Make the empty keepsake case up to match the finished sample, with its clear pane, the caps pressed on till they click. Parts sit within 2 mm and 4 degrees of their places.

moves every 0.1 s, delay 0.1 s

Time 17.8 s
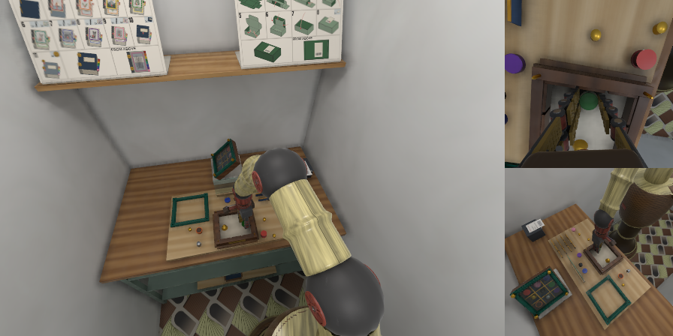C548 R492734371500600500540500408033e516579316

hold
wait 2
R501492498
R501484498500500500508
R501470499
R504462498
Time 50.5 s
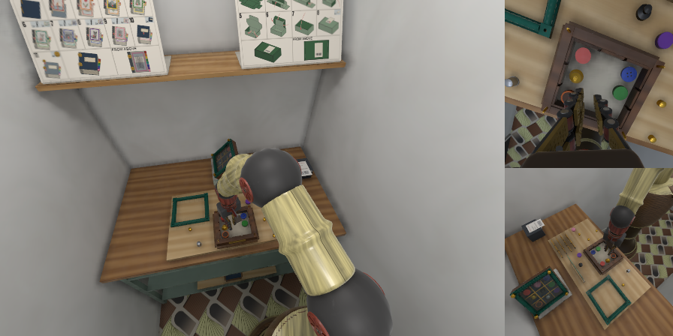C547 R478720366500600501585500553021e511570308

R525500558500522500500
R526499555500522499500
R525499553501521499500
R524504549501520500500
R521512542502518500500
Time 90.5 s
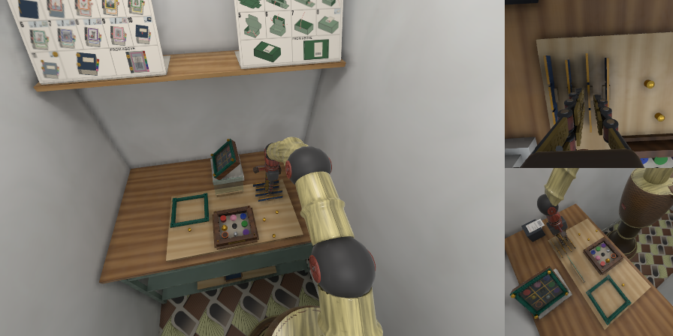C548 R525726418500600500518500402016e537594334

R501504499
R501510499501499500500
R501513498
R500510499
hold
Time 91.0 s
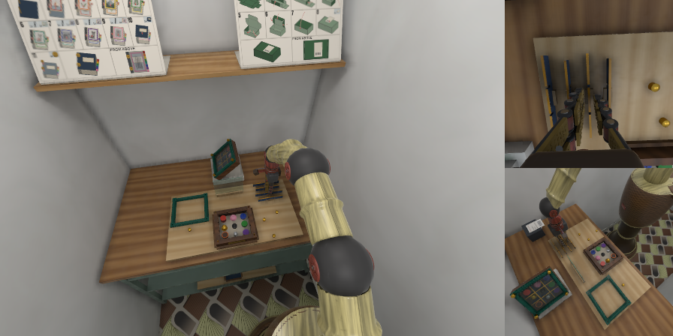C548 R525730418500600500519500402016e537596335

R501501498
hold
R501498498500500500484
hold
hold
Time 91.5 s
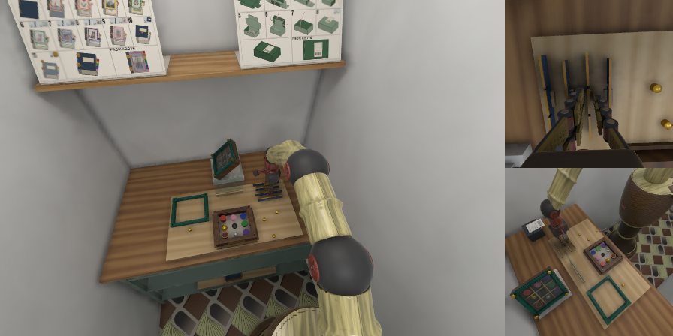C548 R525732418500600500519500402016e536597335

hold
hold
hold
hold
hold
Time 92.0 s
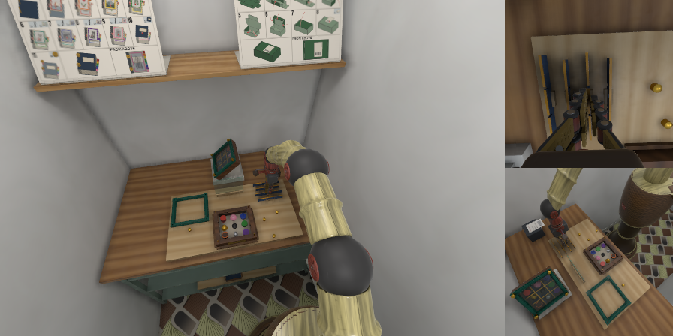C548 R525732418500600500519500402003e536597335

hold
R501498499
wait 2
R501491499
R500482498
R497468496
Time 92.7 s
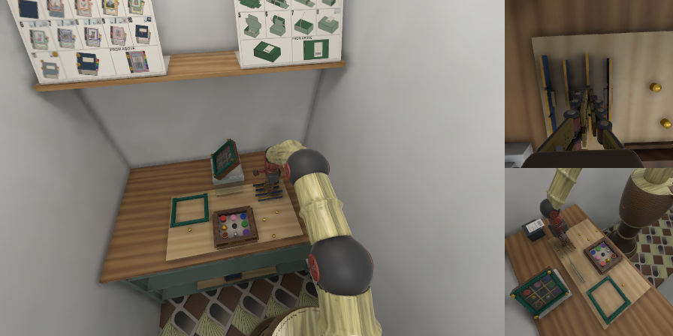C548 R525730418500600500519500402003e536597335

R492462490
R480469479
R469483468
R461494462
R460494463
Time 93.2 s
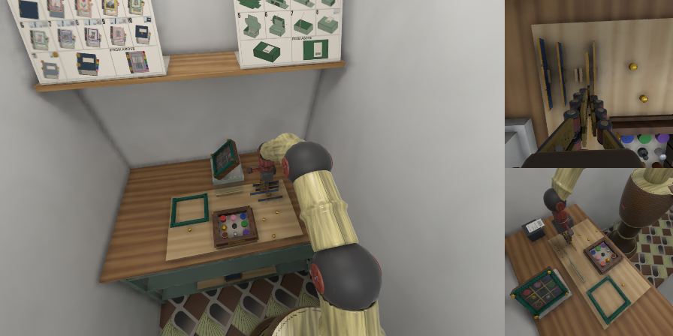C548 R516718409501600501519501402003e532585328

R461495462
R462495462
R462495461
R461494461
R461494462
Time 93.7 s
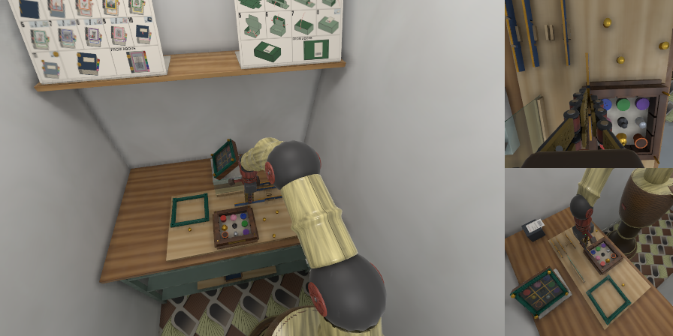C548 R496716391501600501519501402003e522576319

R462496462
R466502465
R471507471
R483513483
R494514493
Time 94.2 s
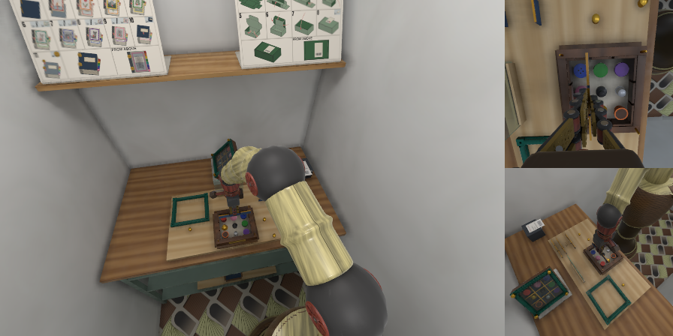C547 R479718375501600501519501402003e513573311

R501510499
R502502500
hold
hold
hold
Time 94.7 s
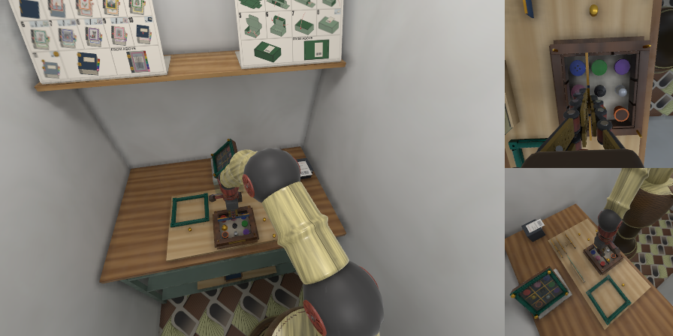C548 R478722374500600500519500402003e511575311

hold
R501500500500500501500
R502503499501500501500
R502504499
R501504498
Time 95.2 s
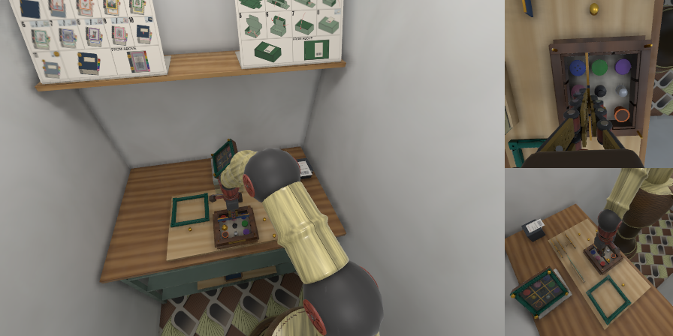C548 R478723374499600501519501402003e511575312

R500504499
R500504498
R501501499
hold
hold
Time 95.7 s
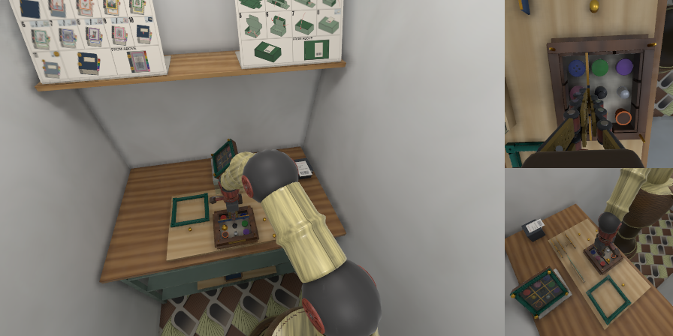C548 R478725374499600501519501402003e511577312

R501498499
R501499499
R501503499
R501506499
R501509499
R501508499
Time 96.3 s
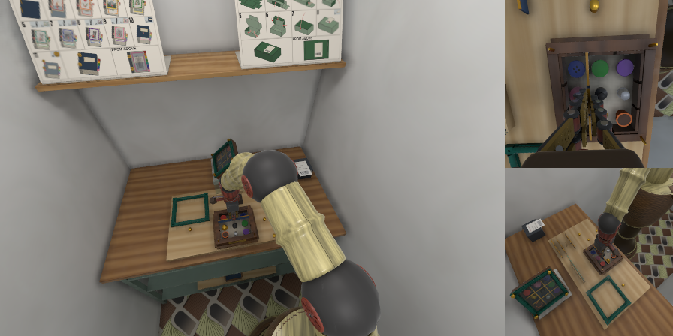C547 R478727375499600501519501402003e511578313

R501505499
R501501499500500501510
R501498499500500501504
R501498499
hold
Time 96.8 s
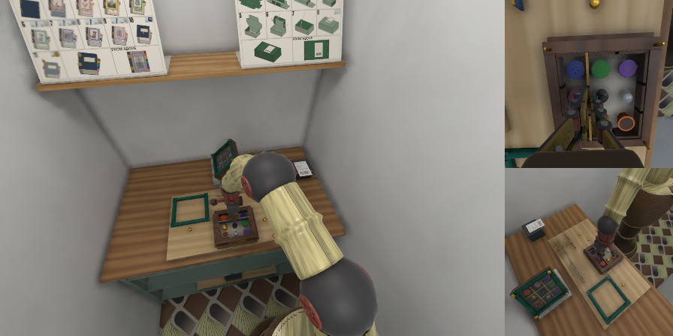C547 R478729375499600501519501402004e510580314

hold
hold
hold
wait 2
R501490498500500500506
R502482500
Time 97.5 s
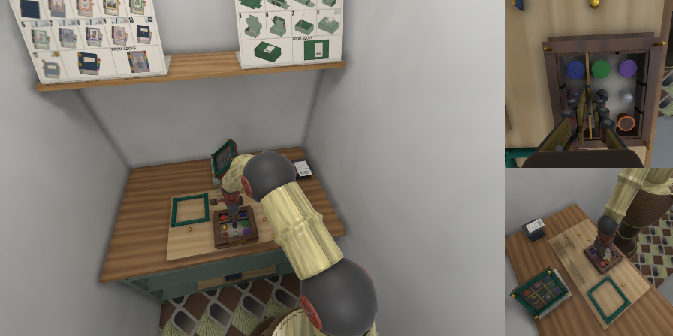C548 R478729374499600501519501402010e510580314

R508476511
R518477523
R526484536
R532493543
R534498546
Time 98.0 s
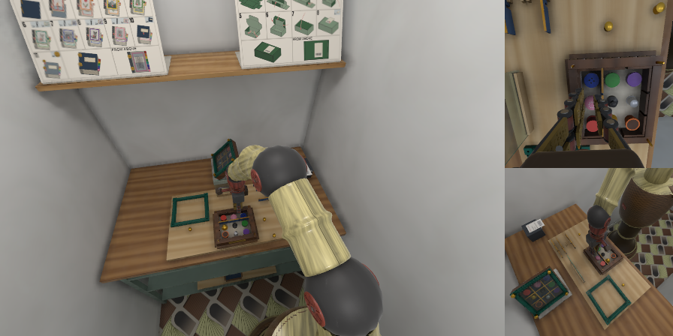C547 R486720385499600501519501402016e515576316

R534498546
R534497545
R534497545501500499500
R534497545
R534498546
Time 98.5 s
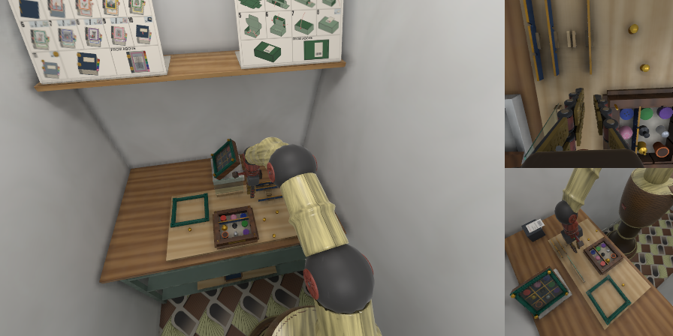C548 R502720408499600500519500402016e524586326

R534499546
R534499545500500500500
R532502543
R529506538
R520512524
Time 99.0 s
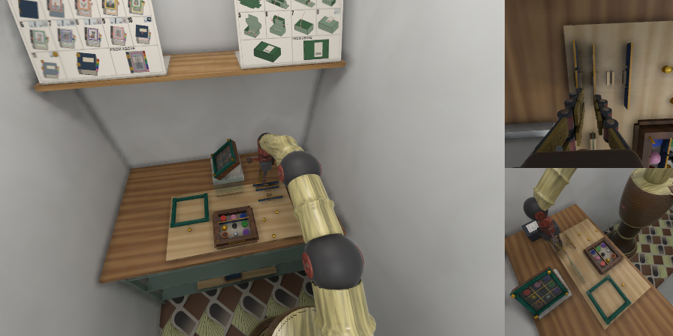C548 R518721431499600499519499402016e533601338

R509514510
R502510501
hold
hold
hold
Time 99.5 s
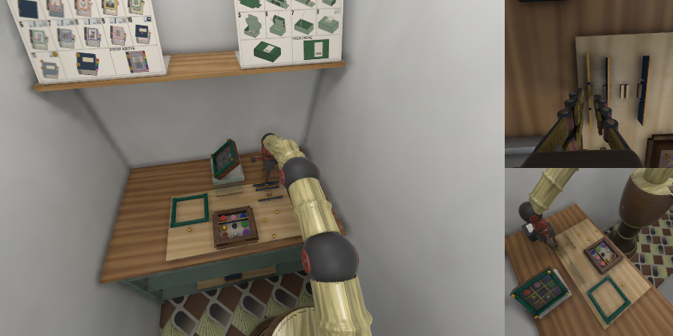C548 R522726436499600500519500402016e535611341

hold
R501504498
R502510498501500499500
R502513497
R501510498
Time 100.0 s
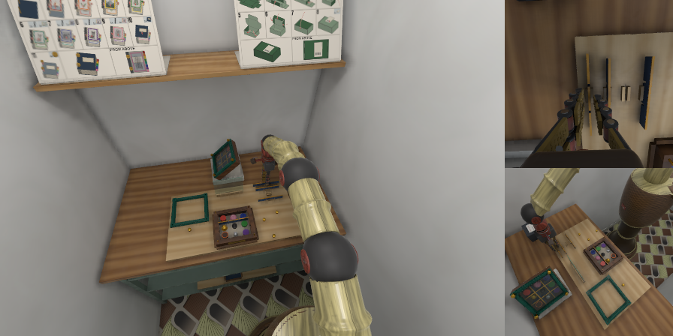C548 R522729436500600500519500402016e535612342

R500505498
hold
hold
R501497498500500500484
hold
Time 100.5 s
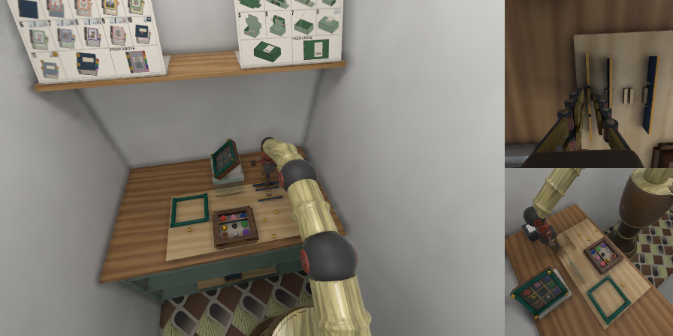C548 R522732436501600500519500402016e535614342

hold
hold
hold
hold
hold
hold
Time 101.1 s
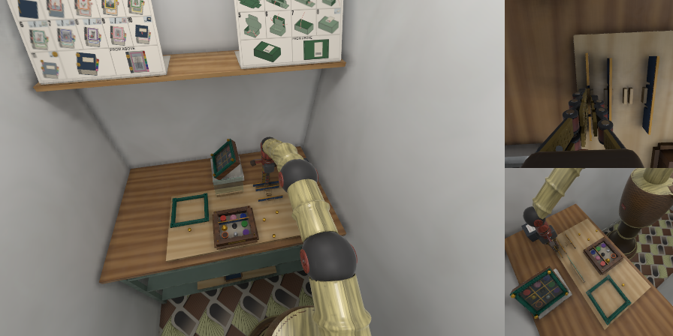C548 R522732436501600500519500402004e535614342

hold
hold
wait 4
R501497498
hold
hold
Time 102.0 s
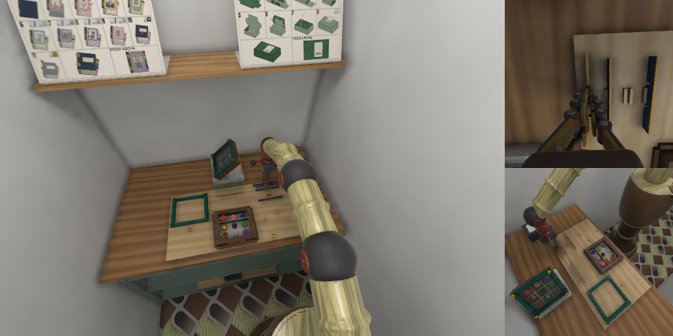C548 R522732436501600500519500402003e535614342

hold
R501490498
R500481497
R496471488
R489469477
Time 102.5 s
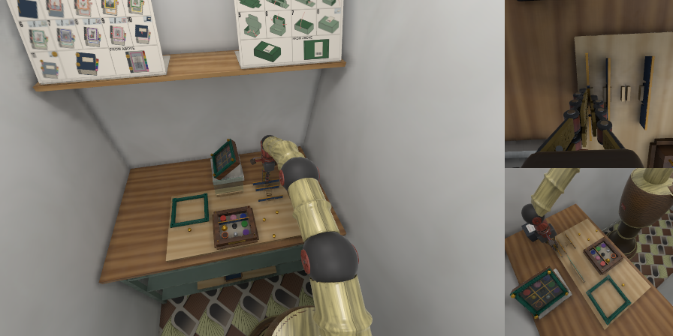C548 R522727435501600501519501402003e535611341

R481474463
R474484454
R472492448
R472493449
R472492449
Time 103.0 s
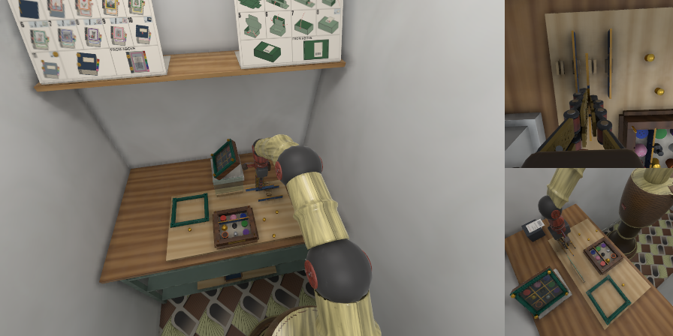C548 R511719416501600501519501402003e530591331

R472493449
R472492448
R472492448
R472492448
R472493448
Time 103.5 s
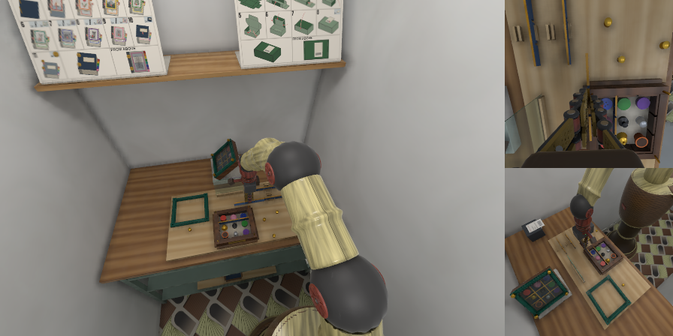C548 R496716390501600501519501402003e522576318

R472492449
R473494450
R476501454
R480510461
R488516477
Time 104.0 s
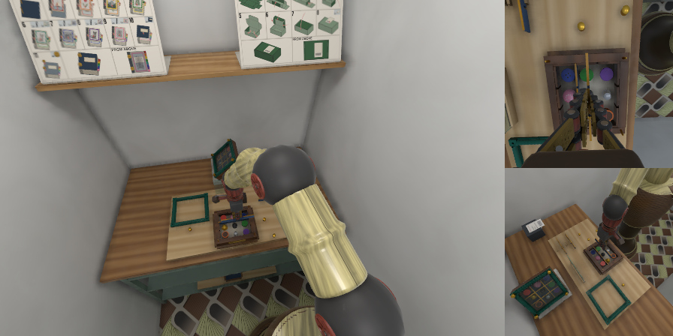C547 R483715367501600501519501402003e515568306

R496517491
R501511499
hold
hold
hold
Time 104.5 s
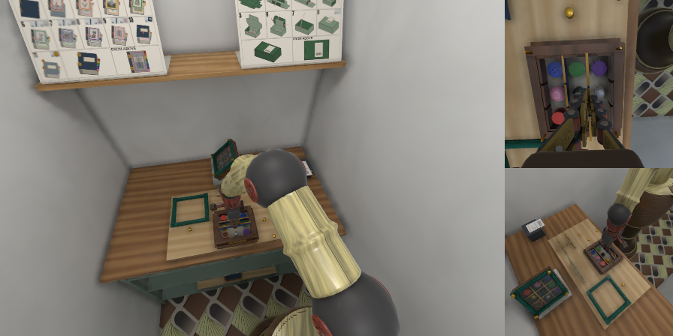C548 R481721363500600500519500402003e512570305

hold
R500501499501500500500
R500504499
R500505499
R501504499
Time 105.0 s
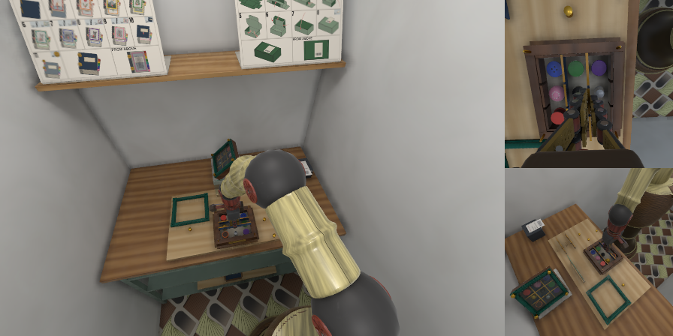C547 R480723363500600501519501402003e512571306

R501504499501500501500
R501503499
R501501499
R501499499
hold
hold
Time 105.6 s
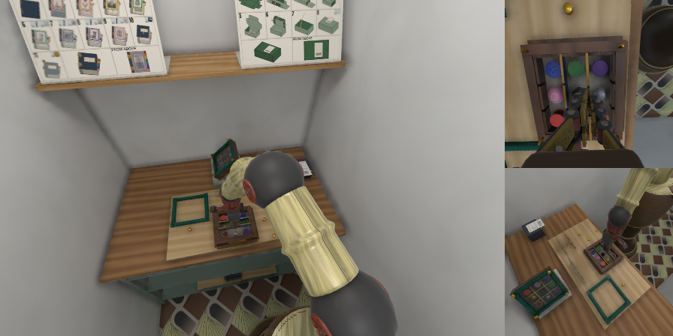C547 R480725363500600502519502402003e512572307

R501503499
R501507499
R501510498
R501509499
Re493505511
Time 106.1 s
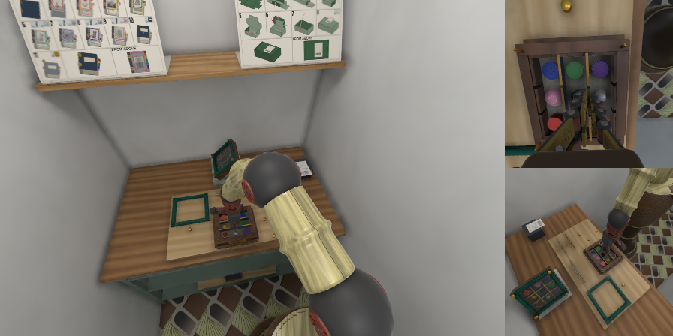C547 R480728363500600502519502402003e511574308

R501500499500500500510
R501498499500500500504
hold
hold
hold
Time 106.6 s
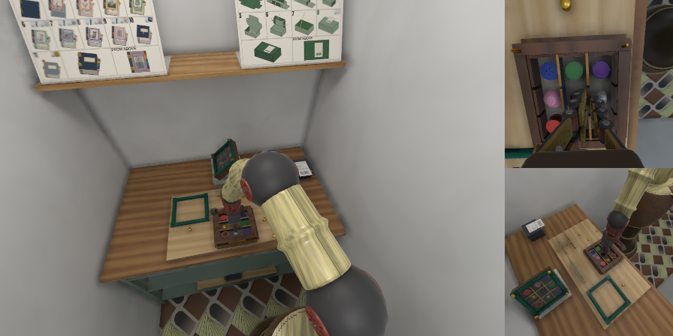C547 R481729363500600502519502402010e510575309

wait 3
R501490499500500500506
R502482500
R511477510
R524480521
R534487533
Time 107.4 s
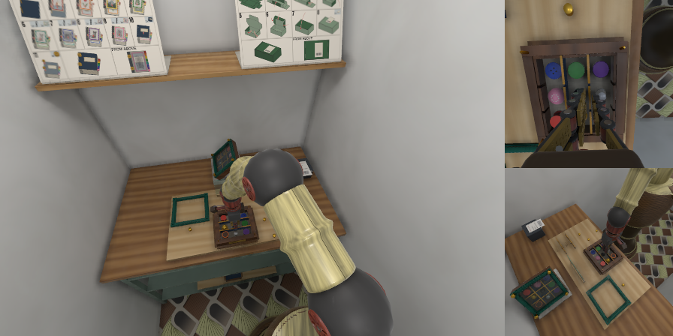C547 R482724364500600502519502402011e512571308

R540493539
R542498540
R542498540500500500500
R541497539
R541497539
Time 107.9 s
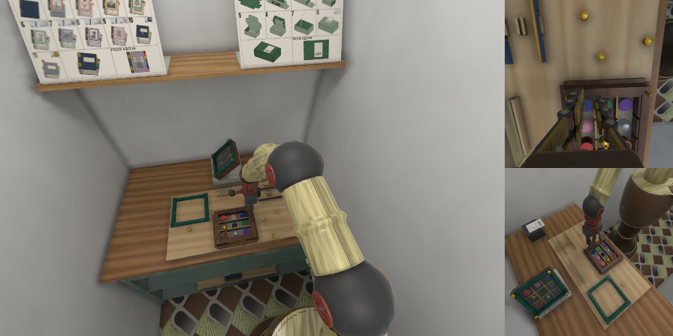C548 R500721383499600501519501402016e523574316

R542498539500500499500
R542498540
R540501539500500500500
R537504534
R525510522
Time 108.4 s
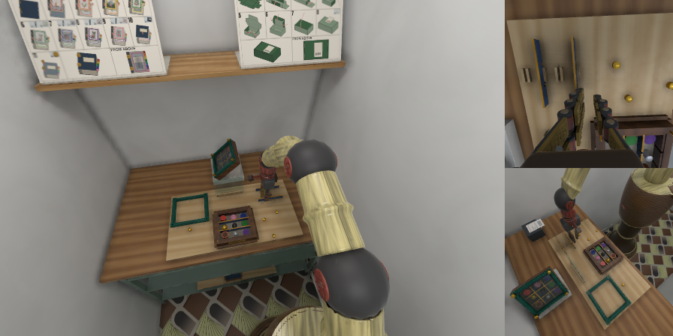C548 R520721403499600500519500402016e534582326

R512513510
R502509501
hold
hold
hold
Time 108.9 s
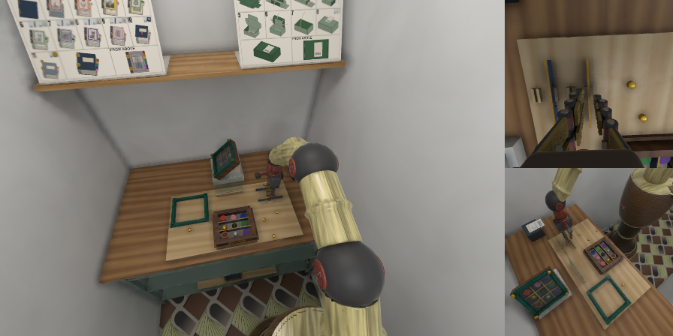C548 R527726409499600500519500402016e538588330

R502499499
hold
hold
R500499499
hold
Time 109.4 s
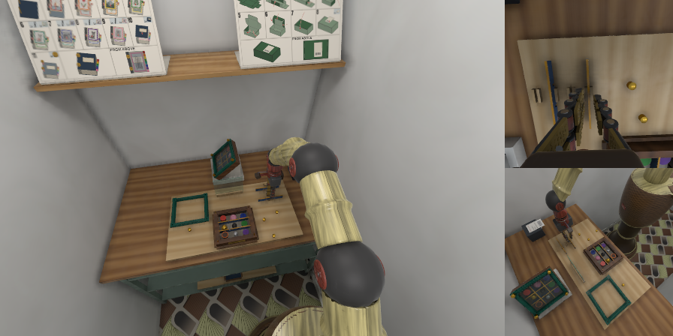C548 R527726409500600500519500402016e538588330

R501499499
hold
hold
hold
R501503499
R501509498
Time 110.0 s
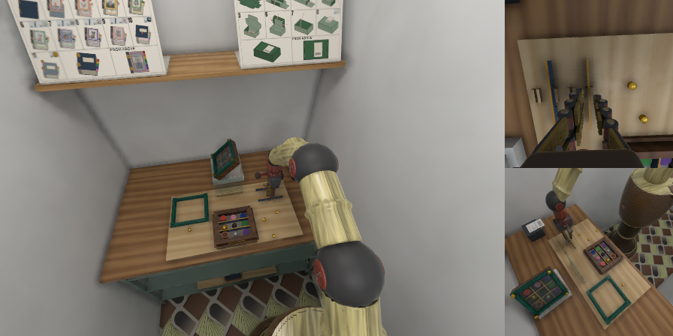C548 R527727409500600500519500402016e538588330

R501513498
R501510499
R501505499
hold
hold
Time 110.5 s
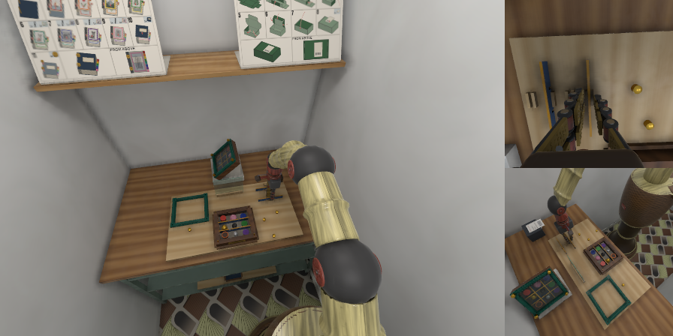C548 R527732409500600500519500402016e538592332

R500498498500500500484
hold
hold
hold
hold
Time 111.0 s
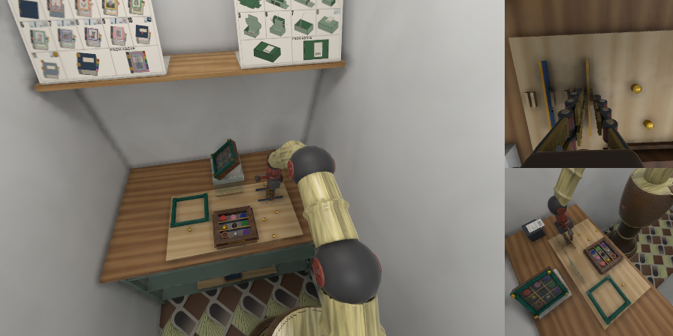C548 R527732409500600500519500402012e537592332

hold
hold
R501498499
hold
hold
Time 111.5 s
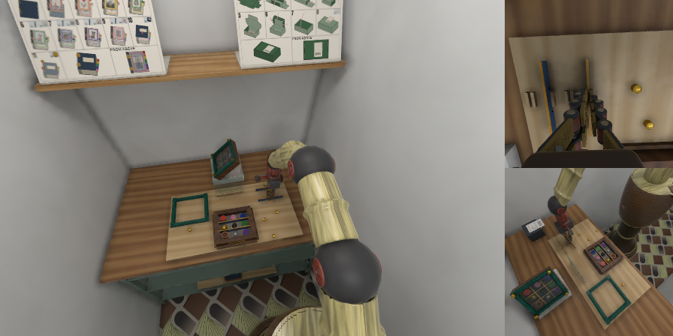C548 R527732409500600500519500402003e537592332

hold
hold
R501497498
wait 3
R500491499
R500482498
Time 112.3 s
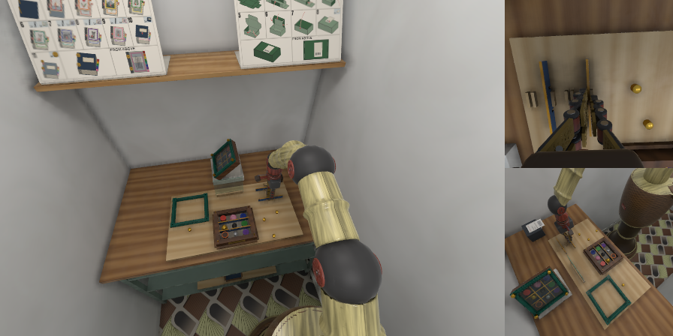C548 R527731409500600500519500402003e537591332

R498468497
R495463494500498500500
R485469488500489500500
R476483479500478500500
R466493472500469500500
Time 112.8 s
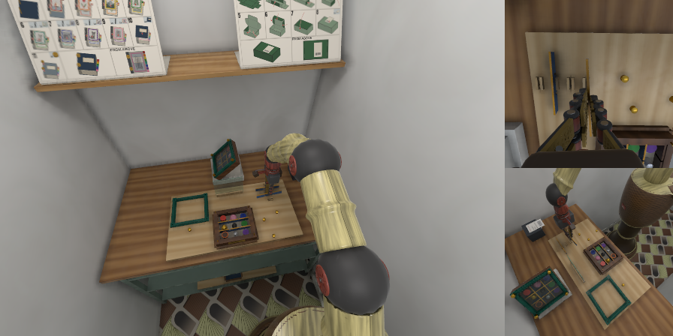C548 R523718406500600500528500404003e536582327

R460494468500465500500
R457495465500464500500
R457494464500463500500
R458494464499463500500
R458494464499464500500
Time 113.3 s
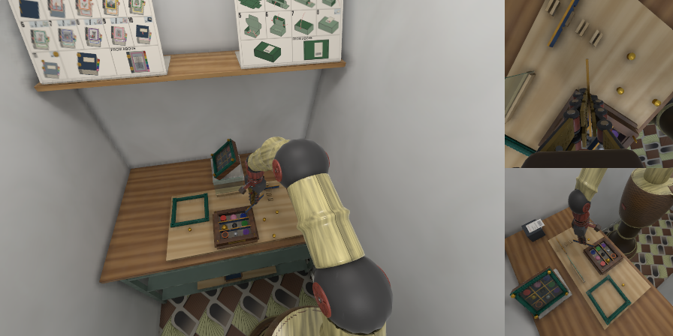C548 R502716390500600501578500438003e526575318

R457494465499464501500
R457495465500464501500
R458495466500464501500
R460496467500466500500
R468501473499473500500
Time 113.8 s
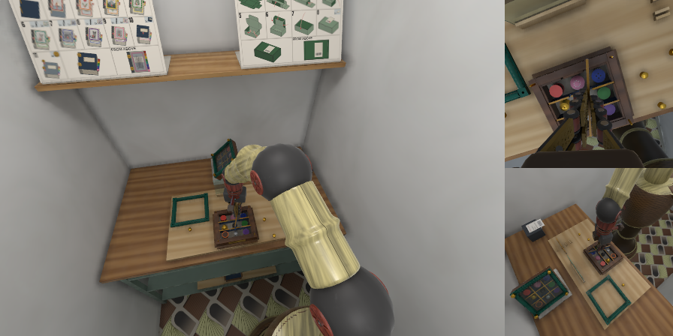C547 R479714372500600501600500501003e513569307

R478509481499481501500
R490515490499490501500
R498515497
R501510498
hold
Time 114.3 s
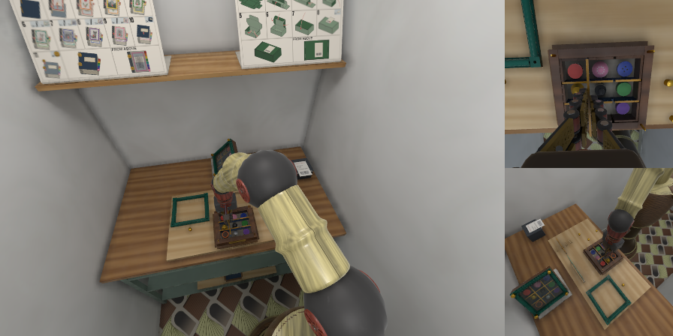C547 R473721367500600500598500519003e509572307

hold
hold
R501498499
R501500500
R501502501
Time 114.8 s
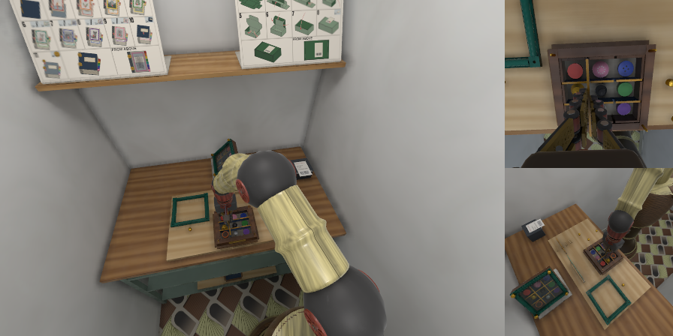C547 R473721367500600500598500519003e509573308

R501504500
R501504499
R501504498
R501504499
hold
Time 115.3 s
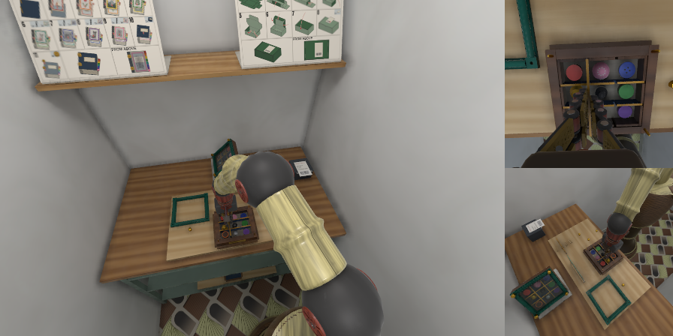C547 R473724368500600500598500519003e508574309

R501500499
Re496502508
hold
hold
hold
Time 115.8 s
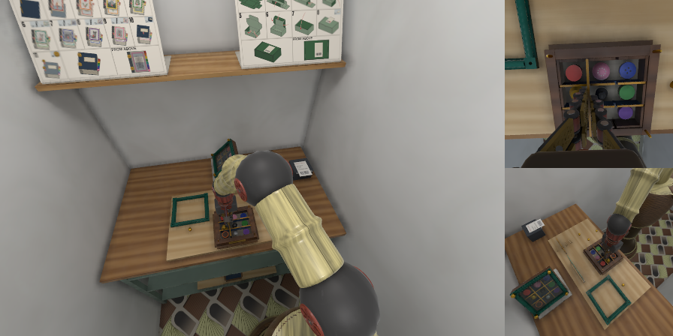C547 R473724368500600500598500519003e508575310

R501502499
R501505499
R501508499
R501507499
hold
R501500498500500500510
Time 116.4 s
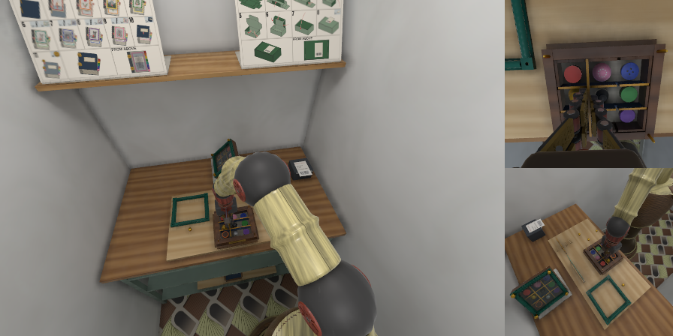C547 R473728368500600500598500519003e507577311

R501498499500500500504
hold
hold
hold
hold
